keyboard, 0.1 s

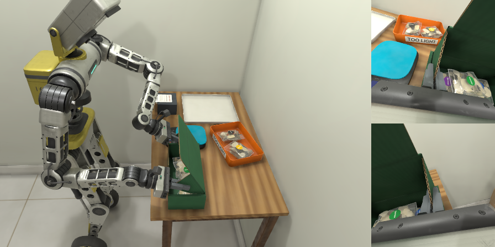R 60 840 654, 97 23 1, 1 3 -100, 2. L 37 847 917, 85 53 7, 10 -3 -100, 2. Base. Camera 971, 4 63 77, 100 -7 0

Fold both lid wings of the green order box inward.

R> x2 L> f1 z18
